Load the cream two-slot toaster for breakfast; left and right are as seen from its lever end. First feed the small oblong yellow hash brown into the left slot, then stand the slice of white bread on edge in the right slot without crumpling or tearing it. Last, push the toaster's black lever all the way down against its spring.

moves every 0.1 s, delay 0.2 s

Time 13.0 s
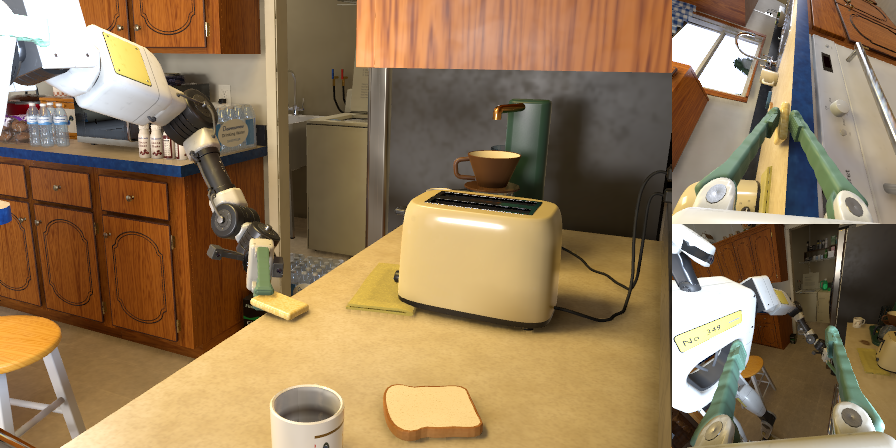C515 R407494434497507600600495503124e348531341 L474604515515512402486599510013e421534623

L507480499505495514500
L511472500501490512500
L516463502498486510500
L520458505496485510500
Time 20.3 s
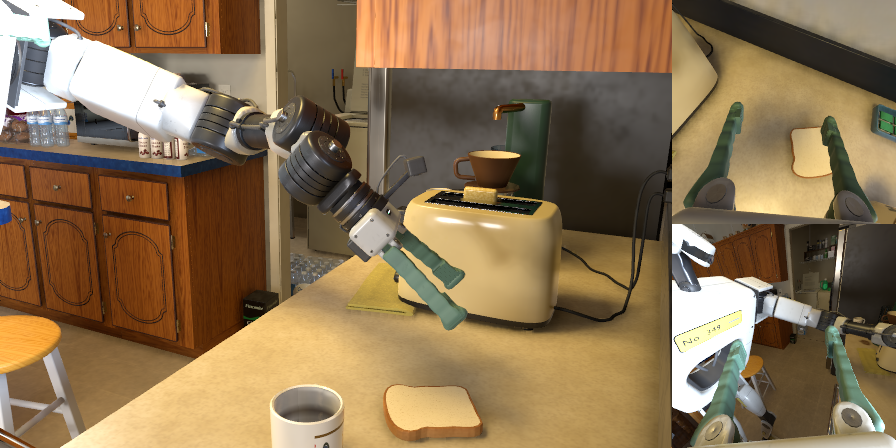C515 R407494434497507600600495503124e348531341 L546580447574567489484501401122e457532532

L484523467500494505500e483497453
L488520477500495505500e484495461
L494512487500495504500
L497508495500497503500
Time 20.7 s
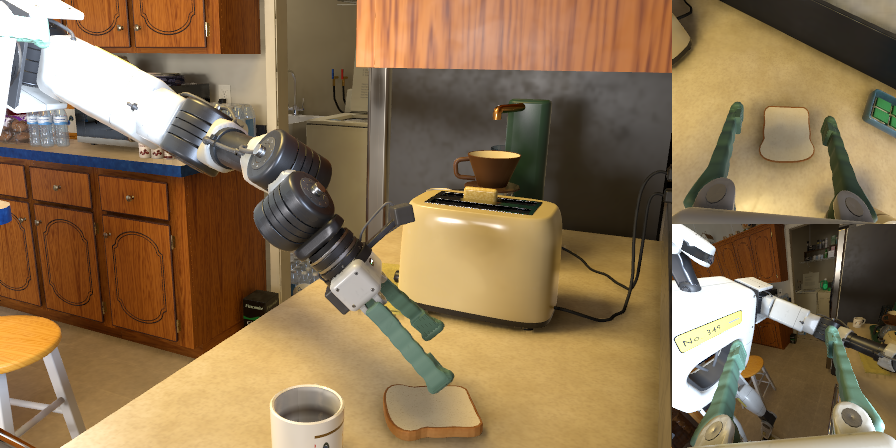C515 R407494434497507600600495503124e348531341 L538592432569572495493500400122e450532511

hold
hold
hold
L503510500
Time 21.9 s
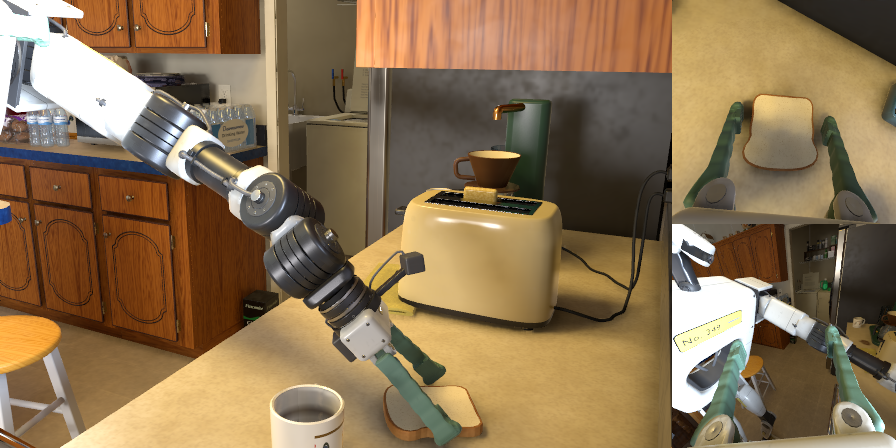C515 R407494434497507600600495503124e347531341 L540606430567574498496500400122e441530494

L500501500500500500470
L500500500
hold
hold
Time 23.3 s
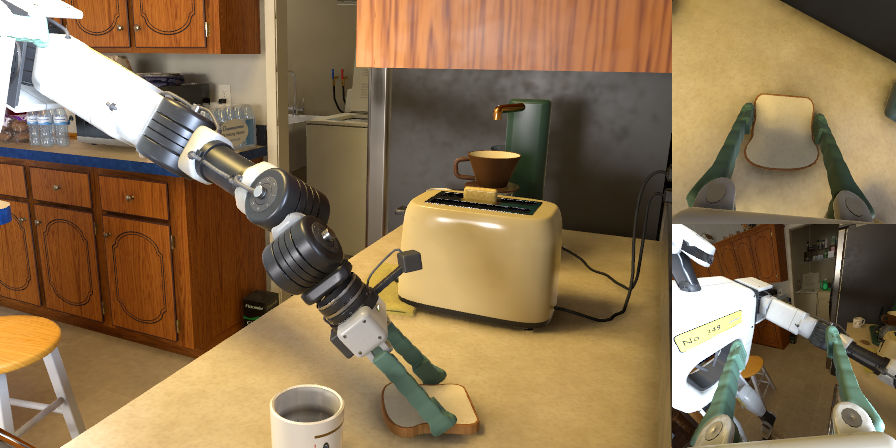C515 R407494434497507600600495503124e348531341 L539606433567574496494500400092e445532502

L485501531500507503500
L482500536500508503500
L479500539501510503500e506511558
L477500541501511503500e503508557
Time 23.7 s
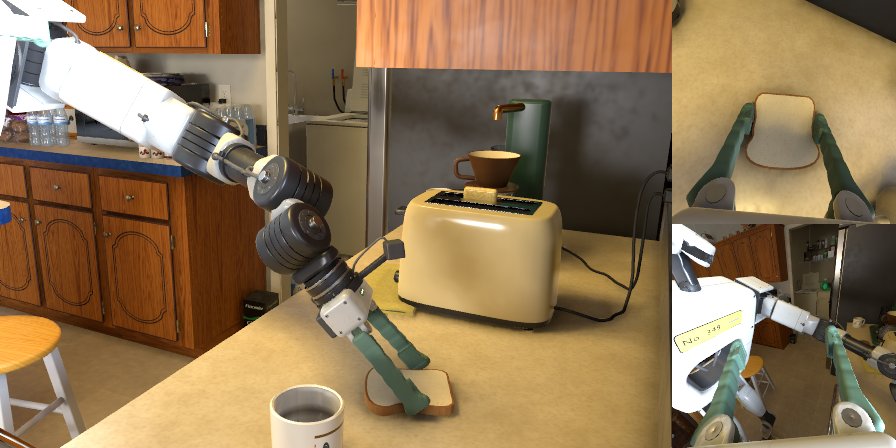C515 R407494434497507600600495503124e348531341 L533606444564576490484500401092e452539524

L475500541501510503500e499507555
L473502541501510504500e497505553
L472501539501511504500e495502551
L471501539501511504500e493499549
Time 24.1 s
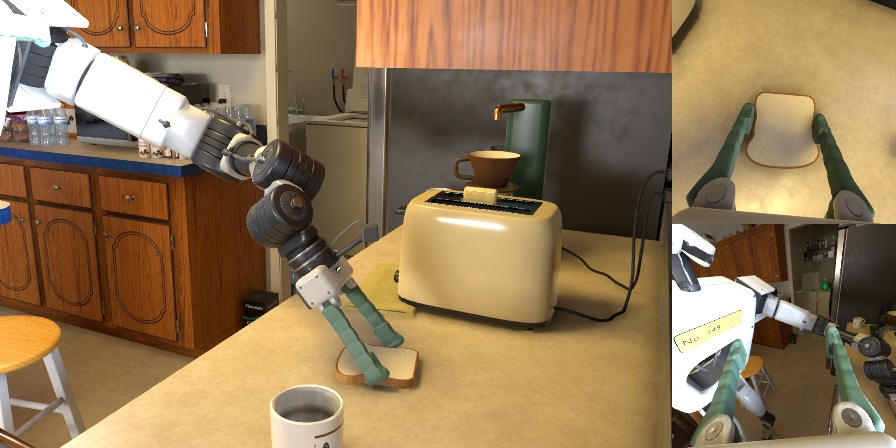C515 R407494434497507600600495503124e347531341 L523606462559578481470500405092e454544550

L470500539501510503500e491496548
L469501538502510503500
L468501537502511503500
L467500535502511503500
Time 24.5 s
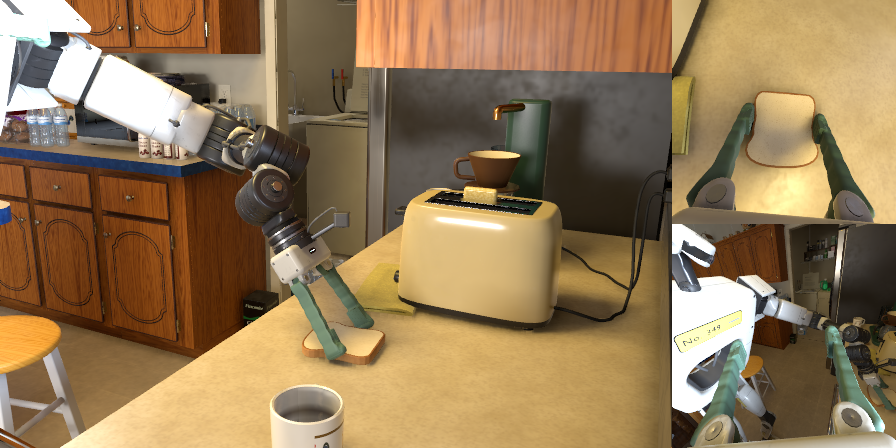C515 R407494434497507600600495503124e348531341 L511606479552581474455500411092e451544572

L466501535502510504500
L465501534502510504500
L468501530501510503500
L472501525501508502500e486484531
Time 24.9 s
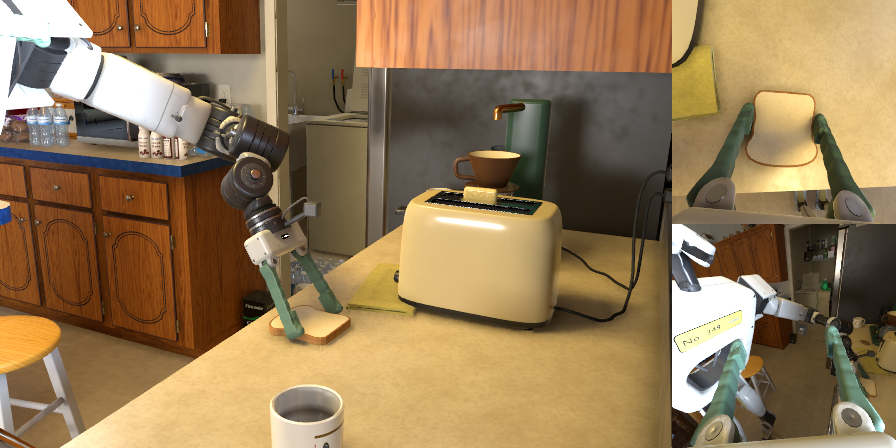C515 R407494434497507600600495503124e348531341 L496607495545584469442501419092e445540591

L479500518501506502500
L487500510501504501521
L494500504
L498500502
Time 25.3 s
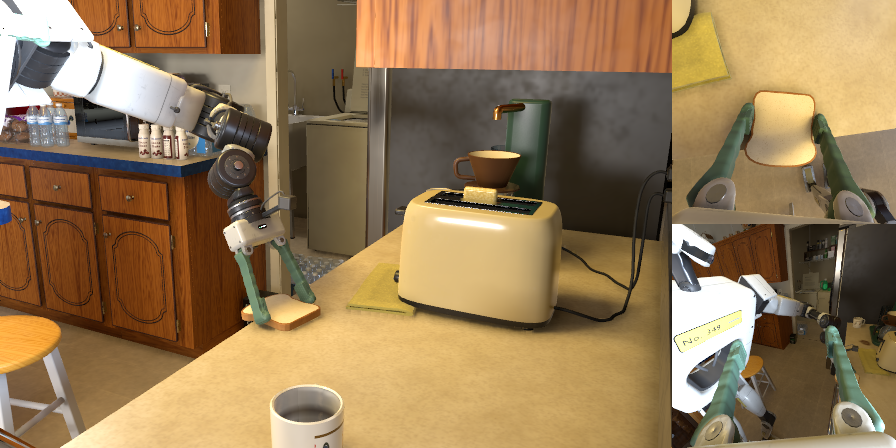C515 R407494435497507600600495503124e347531341 L484607506538586465432500426092e439534605

hold
hold
hold
hold
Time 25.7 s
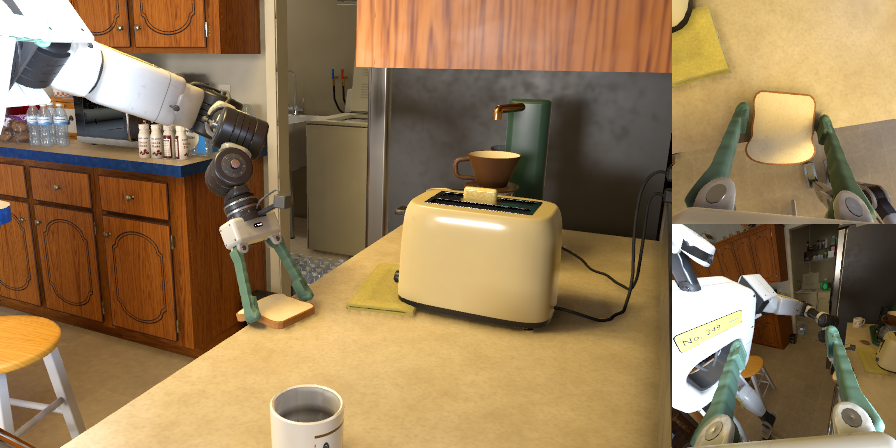C515 R407494434497507600600495503124e347531341 L482607507538586465431500427112e438533607

hold
L498493502500504498500
L496486505500508495500
L495482509500512492500
L494482512500514490500
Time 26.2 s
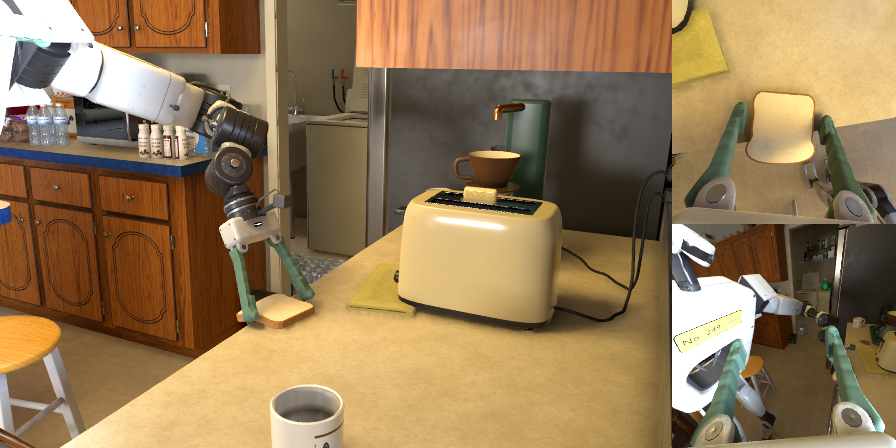C515 R407494434497507600600495503124e348531341 L482605508538585464430501429113e438532608

L495485513500514489500
L495489513499514489500
L495492514498514489500
L494494514498514488500
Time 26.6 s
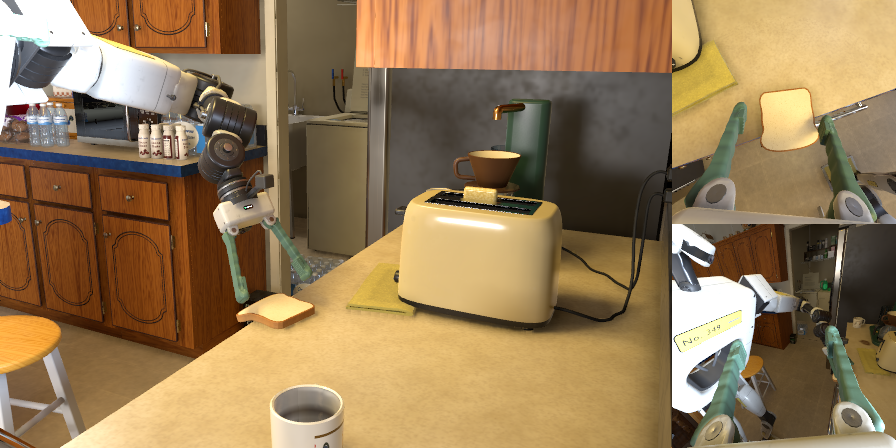C515 R407494434497507600600495503124e347531341 L480598512542580457418512444113e431524618

L494497513498514488500
L495499512497514488460
L496501511496513488460
L496502511496512487460
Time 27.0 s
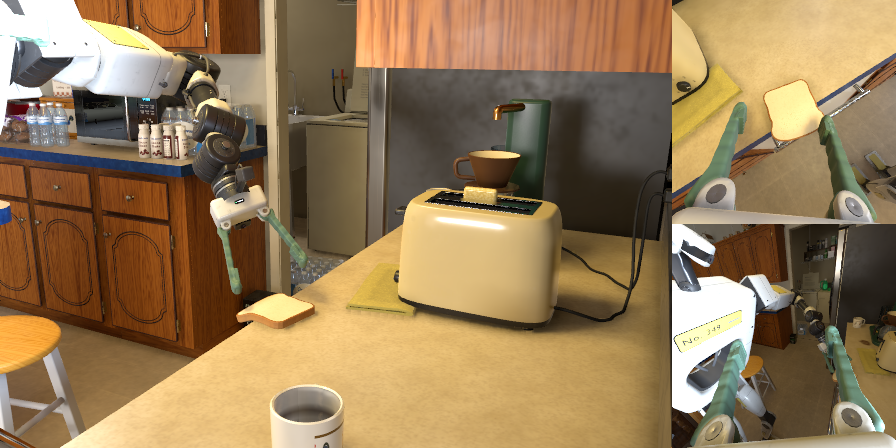C515 R407494434497507600600495503124e347531341 L477595518545571446411526462113e422512629

L495503510497512486500
L496504508497512486460
L496505507496512486465
L496506506496512486500
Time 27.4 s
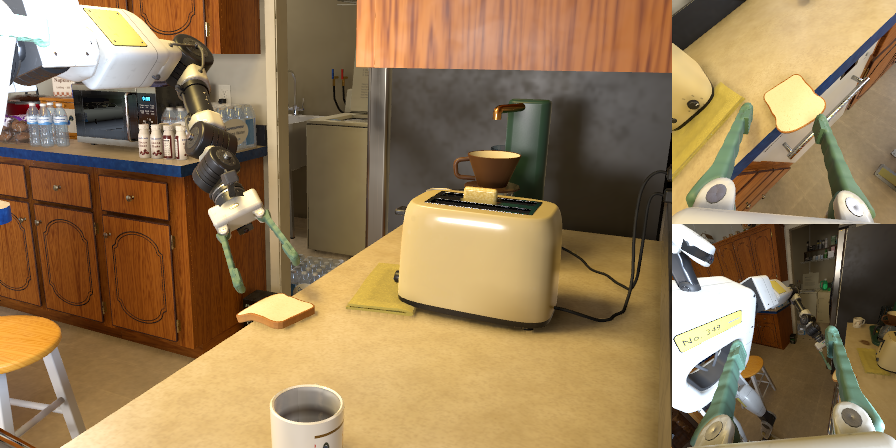C515 R407494434497507600600495503124e347531341 L475596523546560434412542477089e417505633

L497506505496511486500
L497506504496510486500
L497508503496510486500
L498507501496510486500
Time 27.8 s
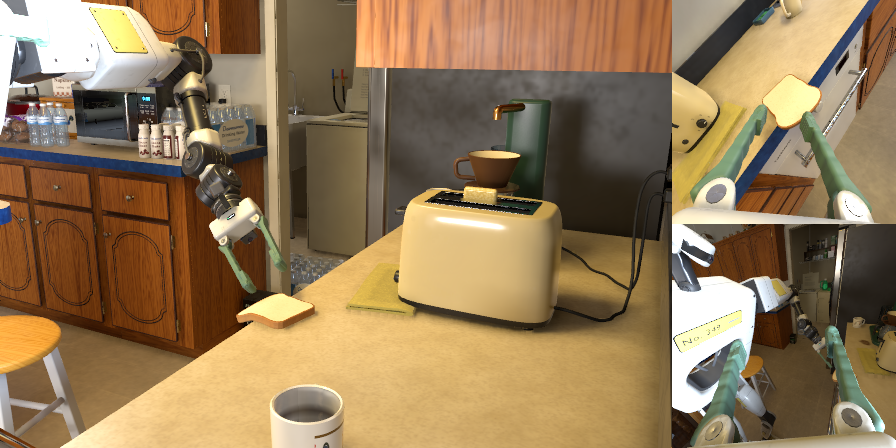C515 R407494434497507600600495503124e347531341 L473598526544546423420559490054e416507633

L498508500496510486500
L498507500497510485500
L498507499497510485500
L498507498496509485500
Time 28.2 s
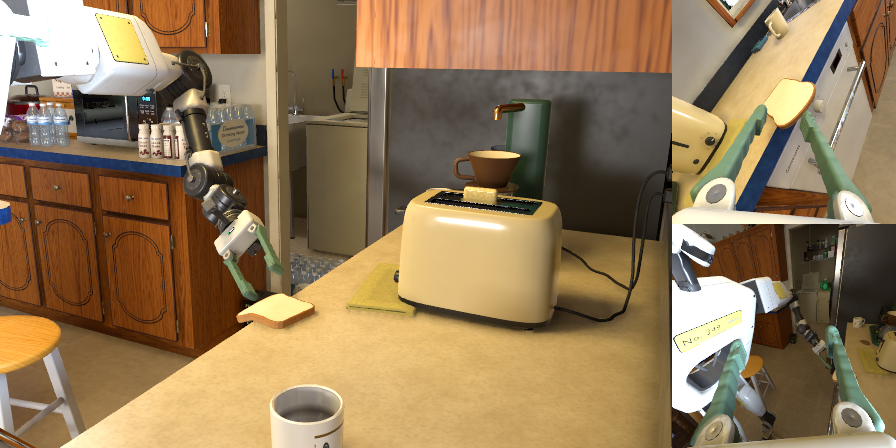C515 R407494434497507600600495503124e347531341 L472602527540533414434575498054e416515632

L499507497496508485500
L500506497497508485500
L501505496497509484500
L500505495497508484500e504521489
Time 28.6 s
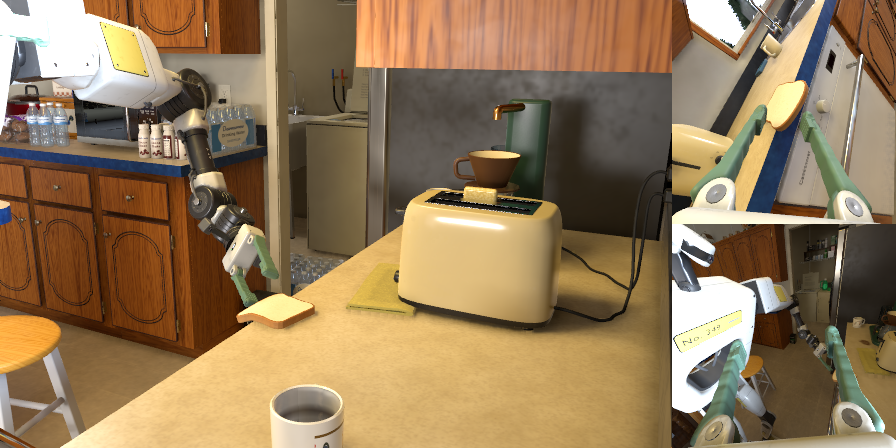C515 R407494434497507600600495503124e347531341 L471605526533519408453588501054e416526629

L500504494497508484500
L501503494498508484500
L501503494498507484500
L501501493498506485500
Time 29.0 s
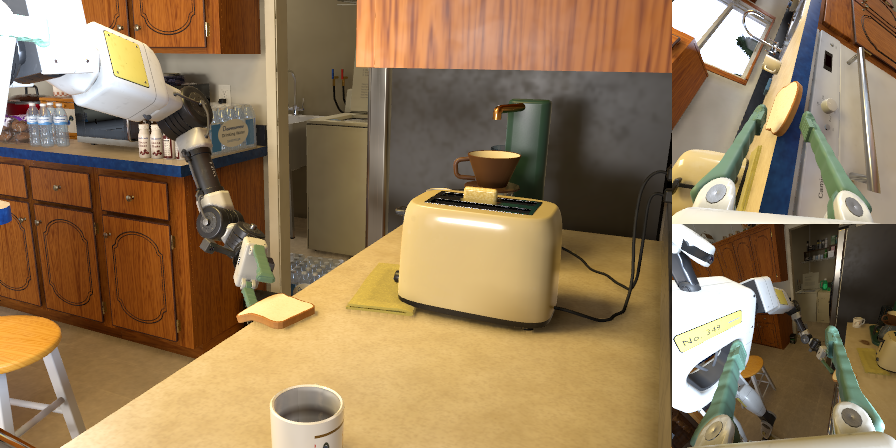C515 R407494434497507600600495503124e347531341 L471607524524508403476597502054e417535625

L501500488498505489500
L502500484499503493500
L503500483
L502500485
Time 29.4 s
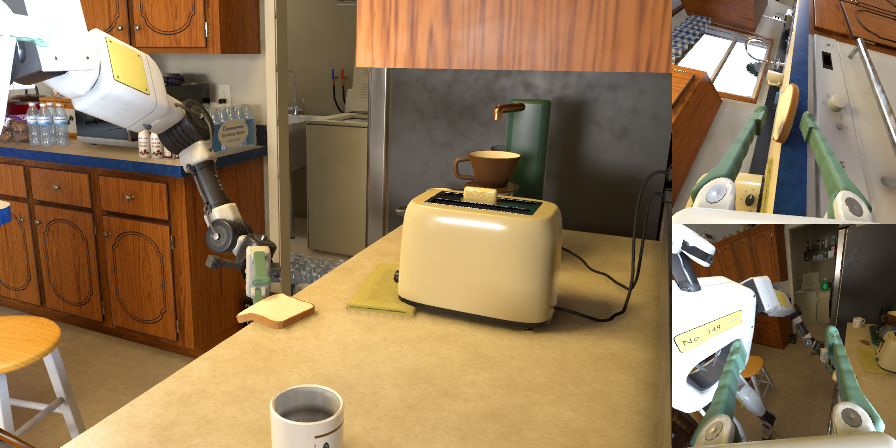C515 R407494434497507600600495503124e348531341 L472607521515500401497600500054e419542620

L501500491
hold
hold
hold
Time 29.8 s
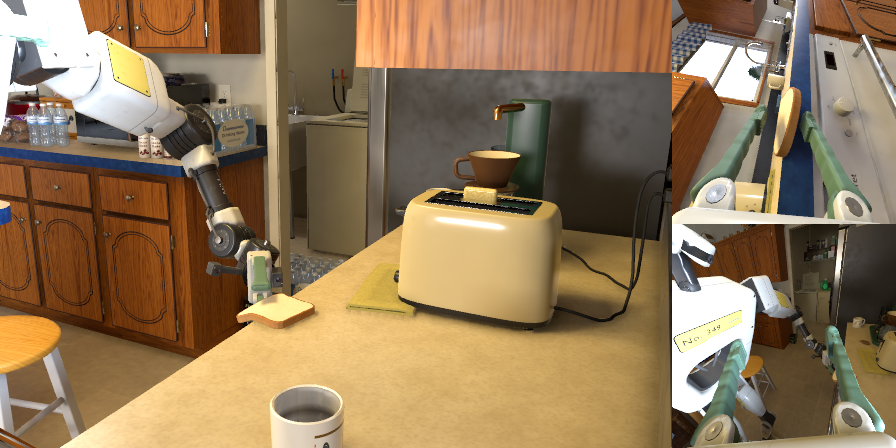C515 R407494434497507600600495503124e348531341 L473607515514500401500600500054e420544617

L500500500500500500460
L500500500500500500460
L500500500500500500460
L500500500500500500462
hold
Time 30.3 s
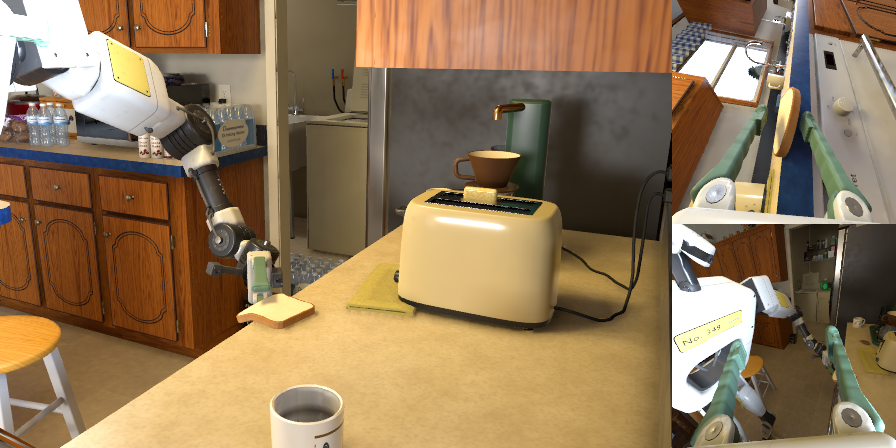C515 R407494434497507600600495503124e347531341 L473608515514500401500600500048e420544617

hold
L500500500500500500497
hold
L500498500501500501500
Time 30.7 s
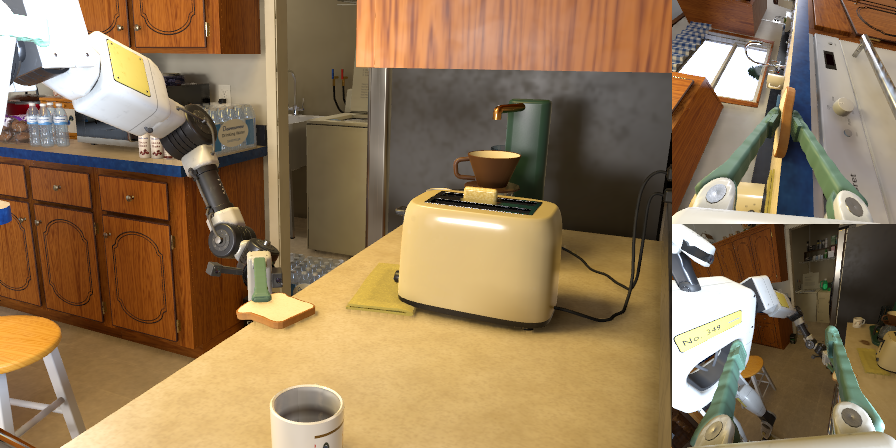C515 R407494434497507600600495503124e348531341 L473608515514500401500600500011e420544617

L500496500504500504500
L501493500506500507500
L501490500508500510500
L501488499510501513500
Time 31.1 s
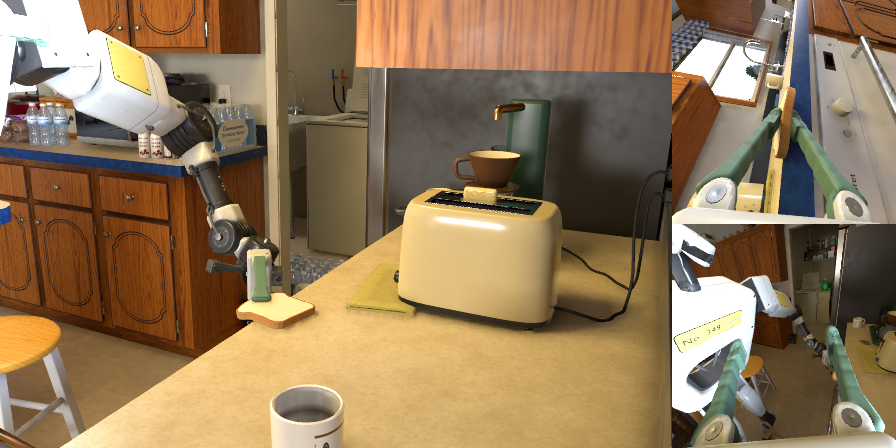C515 R407494434497507600600495503124e348531341 L473607514514503401497600502007e421541619

L502486498512501514500
L503486498513500514500
L503487498512500514500
L504487497512501514500
